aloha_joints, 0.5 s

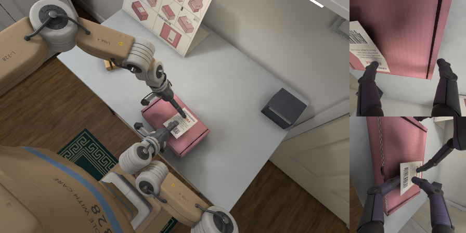R joints 49 4 -94 103 19 -96 79, 401 13 939, 71 7 -70, 70 -7 71, 20, tips 0 -21 146, 0 16 147. L joints 90 12 -114 75 -49 2 58, 483 91 905, 18 -25 -95, 14 96 -23, 126, tips 0 75 146, 0 -75 146. Torso joints 571. Base. Camera 228 -121 1670, 27 20 -94, 68 -73 4
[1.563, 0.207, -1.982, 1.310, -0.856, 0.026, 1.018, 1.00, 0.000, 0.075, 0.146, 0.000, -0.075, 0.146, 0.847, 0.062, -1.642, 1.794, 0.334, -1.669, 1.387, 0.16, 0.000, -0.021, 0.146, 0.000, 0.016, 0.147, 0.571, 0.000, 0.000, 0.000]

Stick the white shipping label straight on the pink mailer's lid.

[1.561, 0.187, -1.991, 1.292, -0.870, 0.024, 1.021, 0.94, 0.000, 0.075, 0.146, 0.000, -0.066, 0.149, 0.861, 0.051, -1.681, 1.828, 0.338, -1.711, 1.424, 0.13, 0.000, -0.017, 0.146, 0.000, 0.016, 0.146, 0.571, 0.000, 0.000, 0.000]
